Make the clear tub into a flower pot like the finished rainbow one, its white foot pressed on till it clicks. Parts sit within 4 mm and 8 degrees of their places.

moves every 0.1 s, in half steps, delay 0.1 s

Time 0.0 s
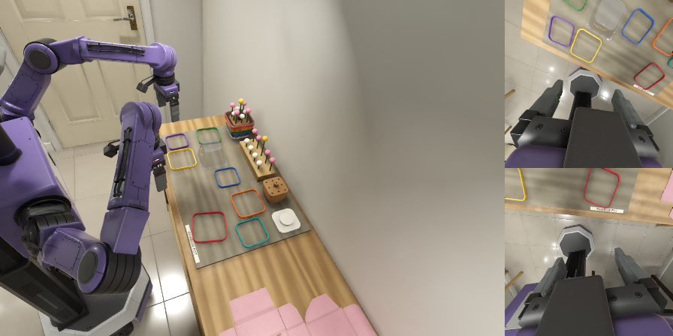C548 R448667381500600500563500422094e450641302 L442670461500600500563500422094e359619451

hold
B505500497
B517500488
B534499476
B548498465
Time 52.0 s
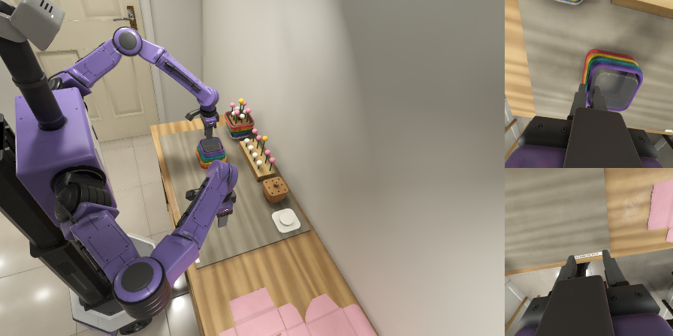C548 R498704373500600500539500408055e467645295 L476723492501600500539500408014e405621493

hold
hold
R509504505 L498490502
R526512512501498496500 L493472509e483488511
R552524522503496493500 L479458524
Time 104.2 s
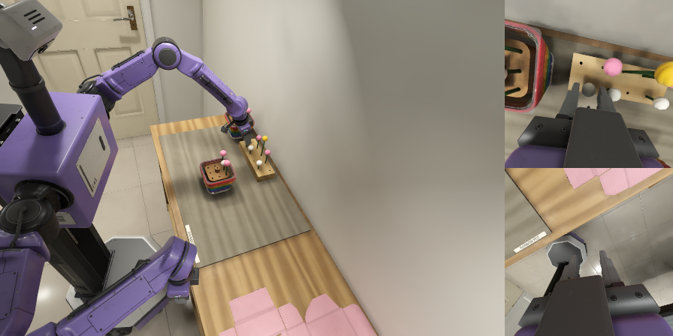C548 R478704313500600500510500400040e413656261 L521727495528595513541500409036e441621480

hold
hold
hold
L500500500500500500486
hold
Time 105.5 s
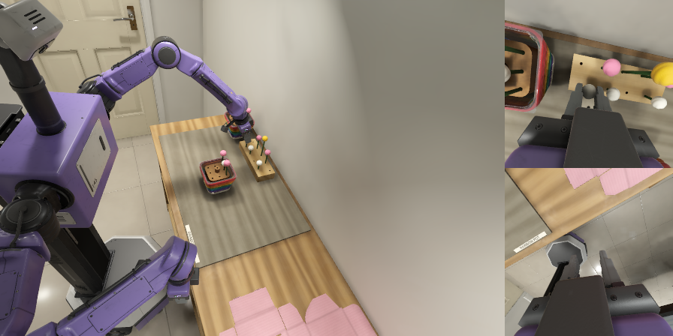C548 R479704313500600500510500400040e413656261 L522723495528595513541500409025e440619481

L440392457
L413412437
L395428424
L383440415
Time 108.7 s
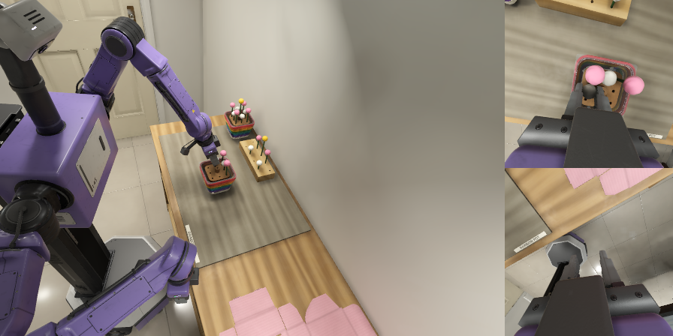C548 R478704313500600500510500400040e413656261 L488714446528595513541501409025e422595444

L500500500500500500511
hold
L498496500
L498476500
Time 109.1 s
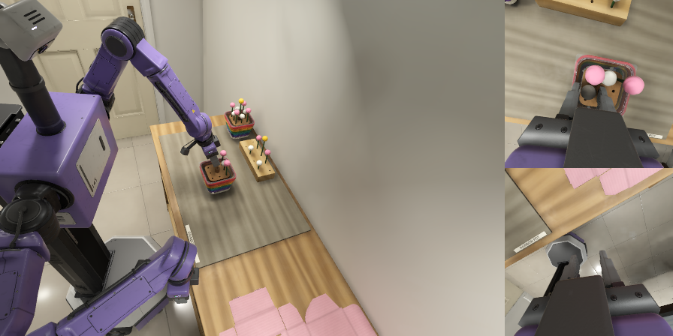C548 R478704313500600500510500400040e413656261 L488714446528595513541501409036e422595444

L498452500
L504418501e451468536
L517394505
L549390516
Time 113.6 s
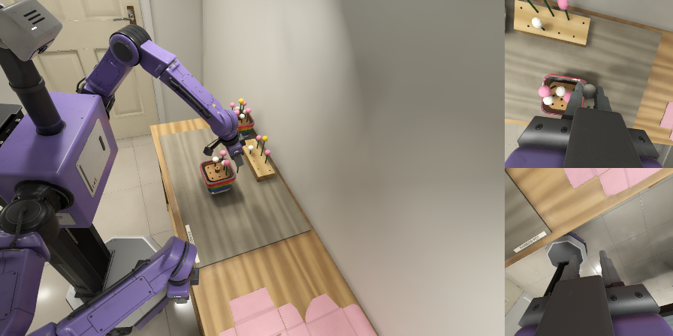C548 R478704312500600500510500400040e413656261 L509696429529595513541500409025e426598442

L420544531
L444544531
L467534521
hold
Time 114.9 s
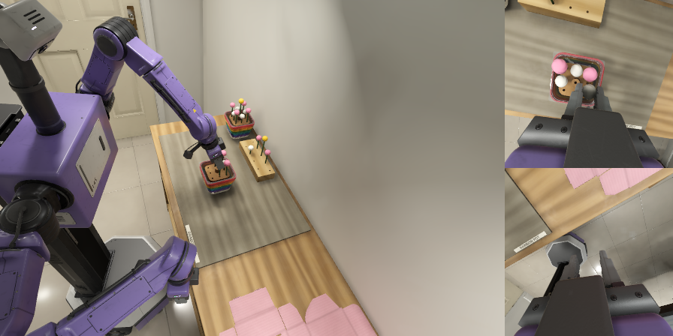C548 R478704313500600500510500400040e413656261 L494705433528595513541500409025e420594440

L500546500
L500546500
L500540500
L500528500
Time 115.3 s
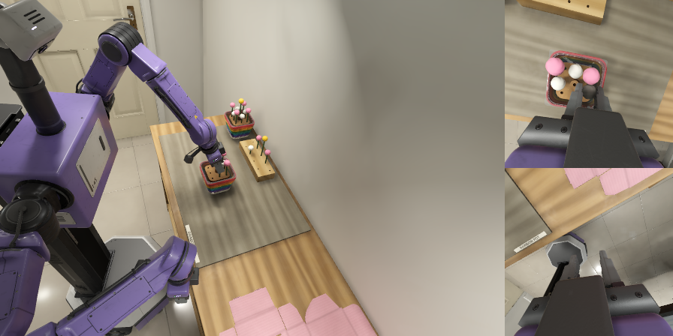C548 R478704313500600500510500400040e413656261 L494711433528595513541500409025e423597438

hold
hold
hold
hold
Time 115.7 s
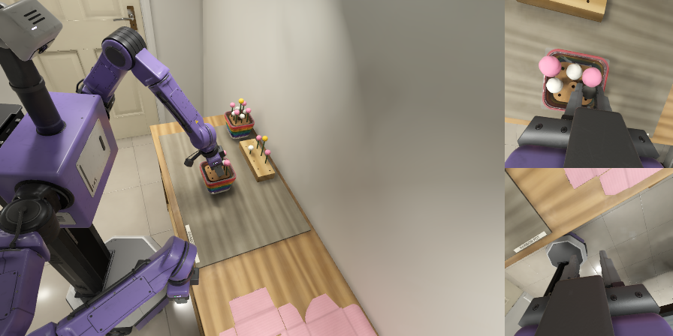C548 R478704313500600500510500400040e413656261 L494714433528595513541500409025e425598436

L500500500500500500511
hold
hold
hold
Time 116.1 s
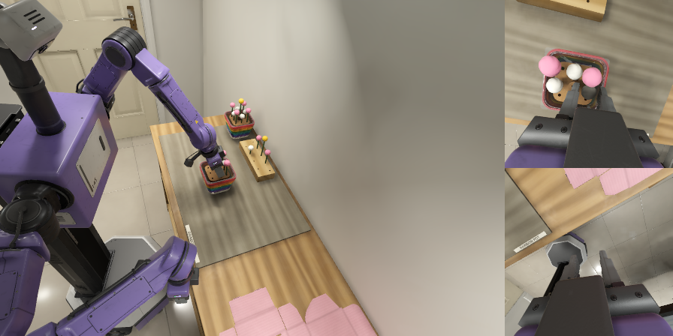C548 R478704313500600500510500400040e413656261 L494715433528595513541500409036e425598436

L500496500
L498478500
L498452500e475476520
L501418506e459464537
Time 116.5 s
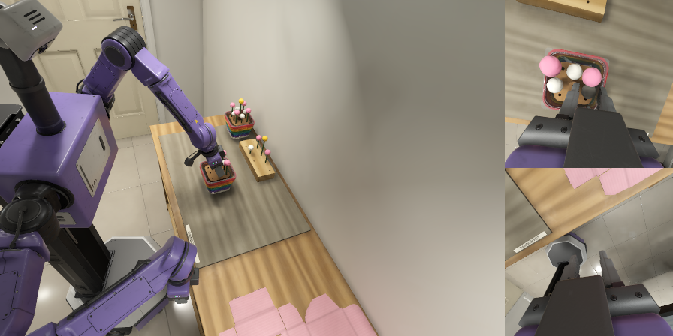C548 R478704313500600500510500400040e413656261 L494713433528595513541500409036e424598436

L509394519e452460552
L526390547e462466567
L546404574e480480578
L563438601e509498584
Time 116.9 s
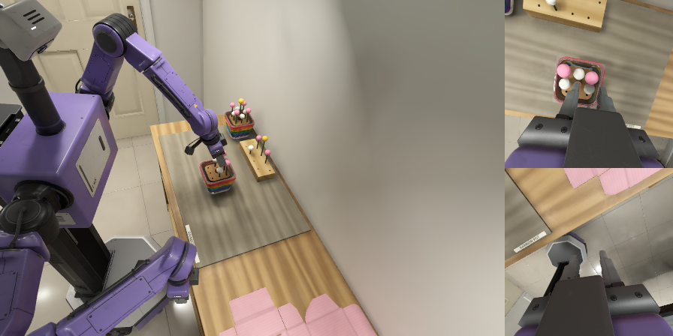C548 R478704312500600500510500400040e413656261 L496699436529595513541500409036e418593443

L576476620
L579516627
L577546627
L574564624
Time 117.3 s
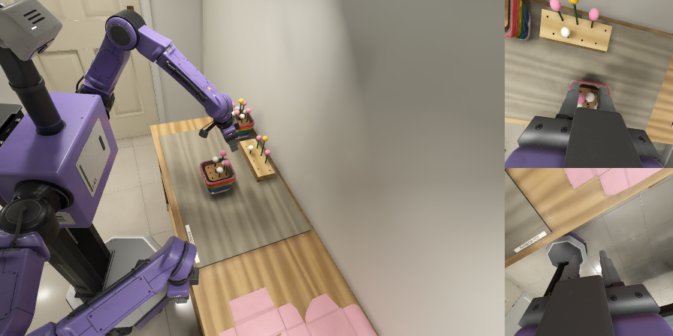C548 R478704313500600500510500400040e413656261 L506695452528595512541500409036e422594455

L574574622
L574578620
L573578618
L566580607
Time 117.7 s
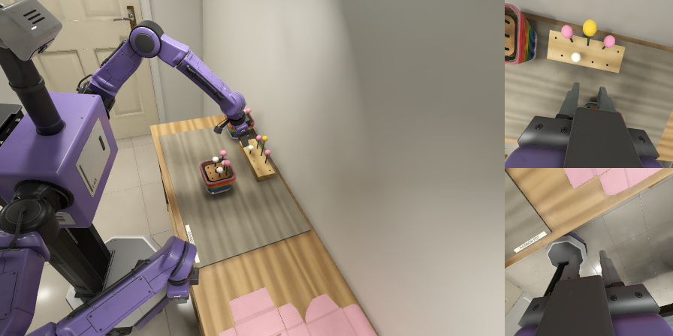C548 R478704313500600500510500400040e413656261 L518705470528595512541500409036e432603465

L555582590
L536586561
L522590535
L510586515
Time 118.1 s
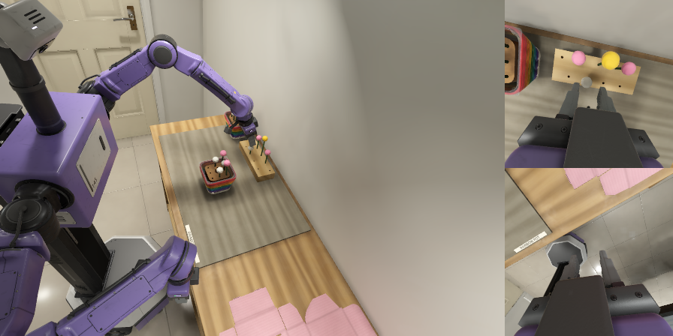C548 R478704313500600500510500400040e413656261 L526717483528595512541500409036e441615472

L505576503e523546506
L502552498e513530506
L500530498e507518505
Le502506502
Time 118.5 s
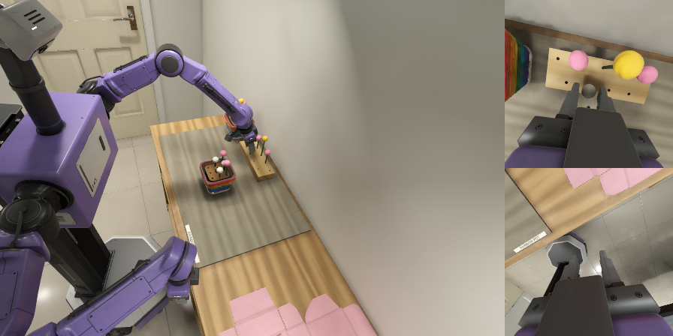C548 R478704313500600500510500400040e413656261 L527728484528595513541500409036e445623473

hold
hold
hold
L500500500500500500486
hold
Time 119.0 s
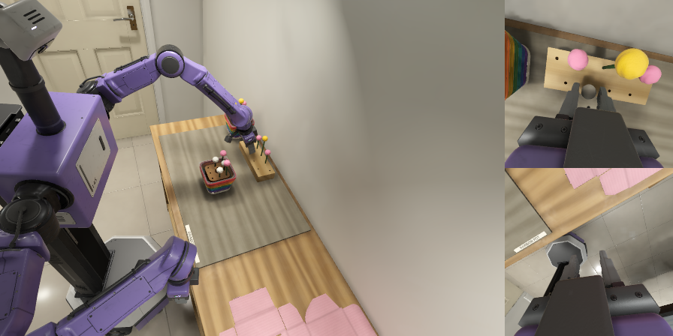C548 R478704313500600500510500400040e413656261 L527729484528595513541500409036e446624474

hold
hold
L500496500
L500480500
L500456500
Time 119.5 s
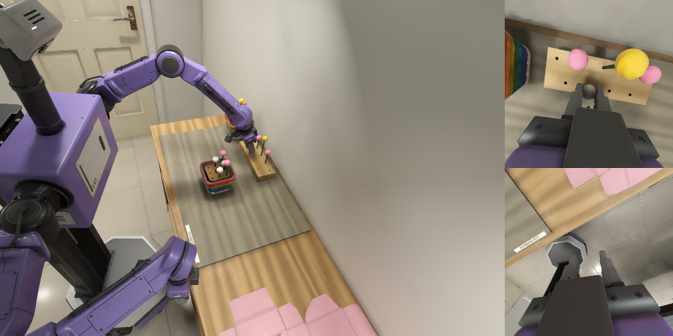C548 R478704313500600500510500400040e413656261 L527729484528595513541500409025e446624474

L500424500
L495398497
L475390486
L453396469
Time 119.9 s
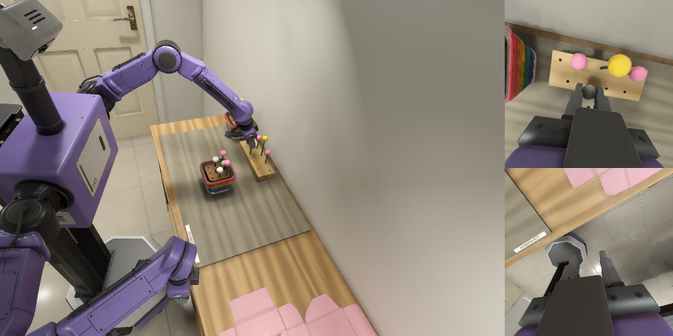C548 R478704313500600500510500400040e413656261 L527720484529595513541500409025e443619474

L423420449
L401442435
L387460425
L378470420
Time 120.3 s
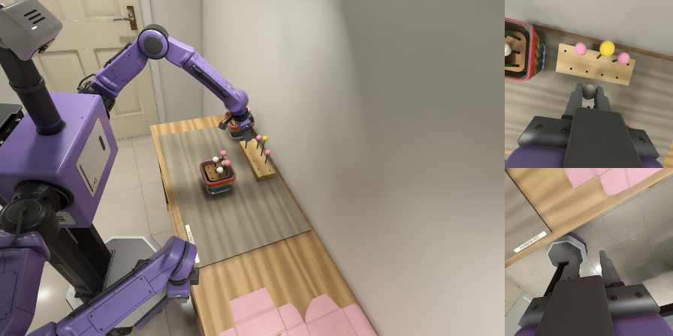C548 R478704313500600500510500400040e413656261 L518707478529595513541500409025e434606471

L376474419
L374476419
L376476419e409442448
L377476416
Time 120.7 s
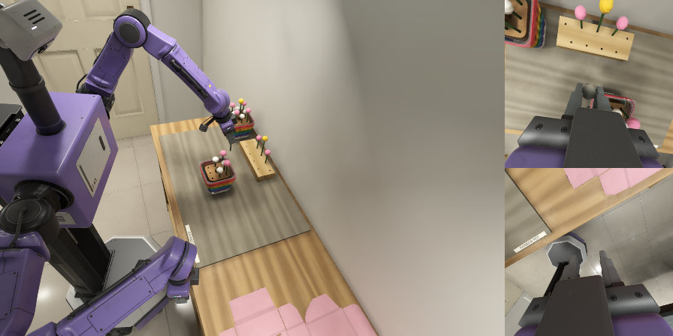C548 R478704313500600500510500400040e413656261 L501702466529595513541500409025e422594462

L392480406
L413488396
L454500390
L491514390
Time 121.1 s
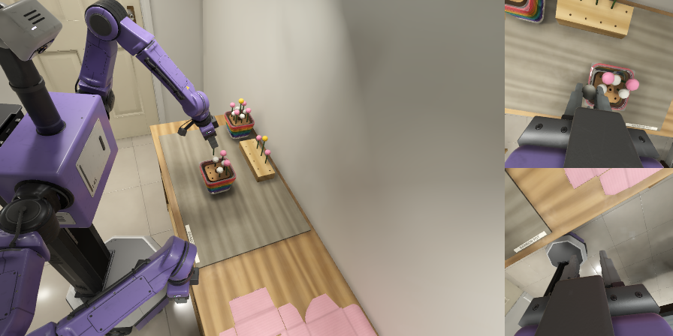C548 R478704313500600500510500400040e413656261 L484698453529595513541500409025e409588454

L514524409
L522530432
L516526461
hold
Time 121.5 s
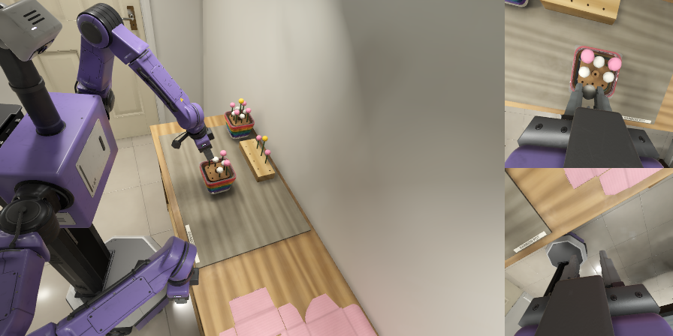C548 R478704312500600500510500400040e413656261 L483701439528595513541501409025e410589444

hold
hold
hold
L500508498
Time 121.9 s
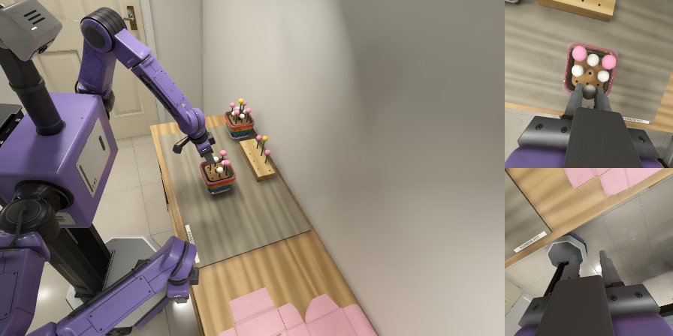C548 R478704313500600500510500400040e413656261 L484703437528595513541500409025e412590442

L500518498
L500526498
L500534500
L500540500
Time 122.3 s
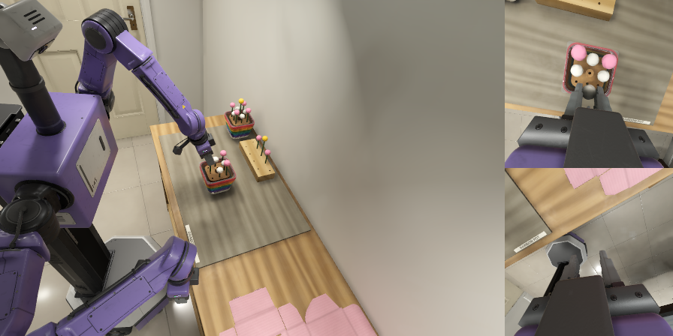C548 R478704313500600500510500400040e413656261 L484705436528595513541500409025e413591441

L500546500
L500546500
L500540500
L500528500
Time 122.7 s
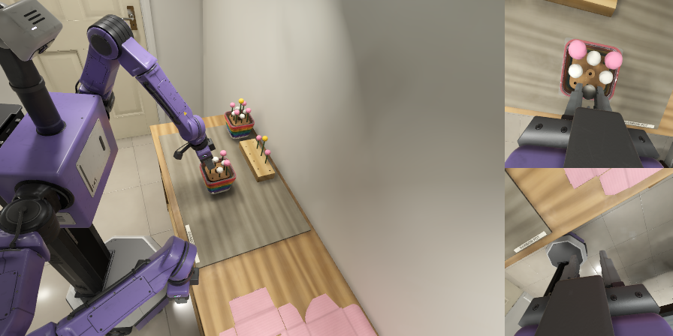C548 R478704313500600500510500400040e413656261 L484711436528595513541500409025e417593438

hold
hold
hold
hold
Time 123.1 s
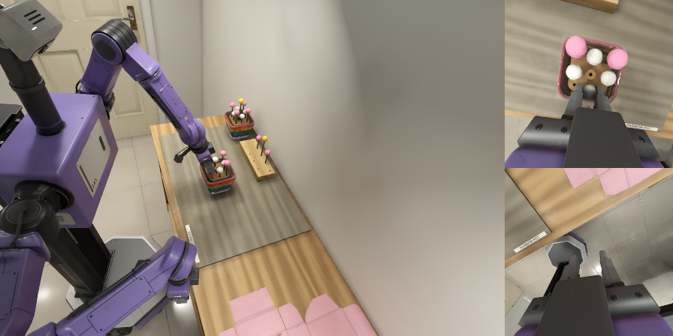C548 R478704313500600500510500400040e413656261 L484714436528595513541500409025e419595437

hold
L498500500500500500511
hold
hold
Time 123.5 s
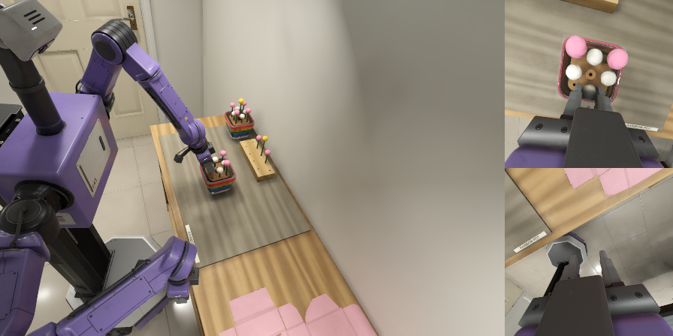C548 R478704313500600500510500400040e413656261 L484714436528595513541500409036e419595437

L498484500
L498464500
L503434504500502500500
L508408513500504500500e452464556
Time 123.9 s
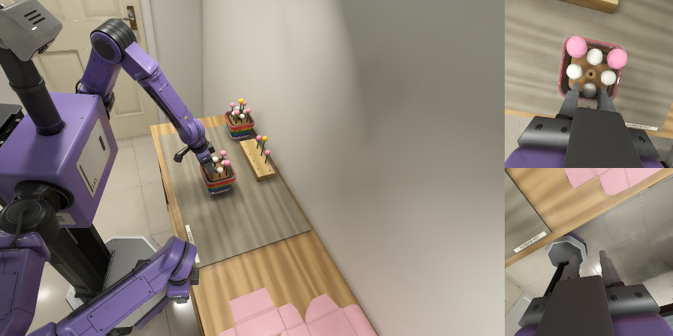C548 R478704313500600500510500400040e413656261 L484713436528595513541500409036e418594437

L530408536500508500500
L555422564500514500500
L579450591500518500500
L592474607500522500500
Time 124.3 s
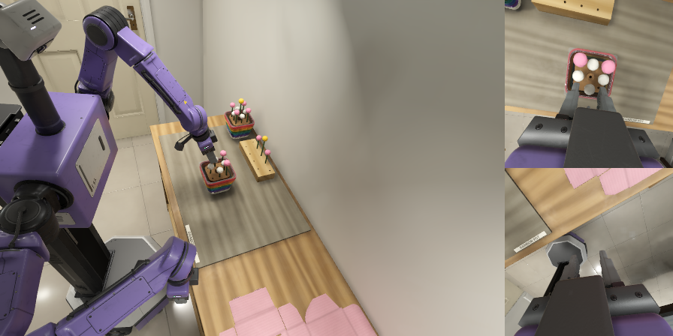C548 R478704312500600500510500400040e413656261 L487700440529595512538500407036e413589446

L597490614500522500500
L598498618500522500500
L598500618500522500500
L598500620500524500500
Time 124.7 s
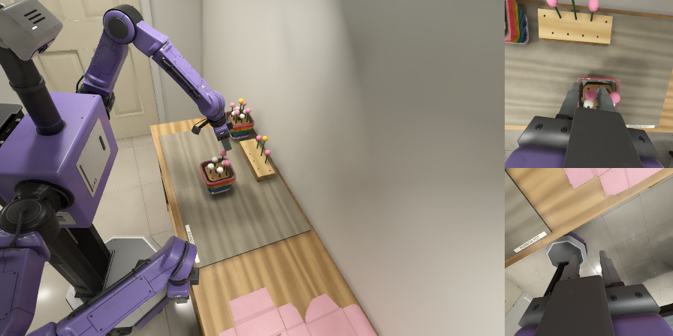C548 R479704313500600500510500400040e413656261 L499697453530595508528500404036e419593462

L600500618502524498500
L600502618502524498500e545578594
L600502618502522498500
L598502618500522500500
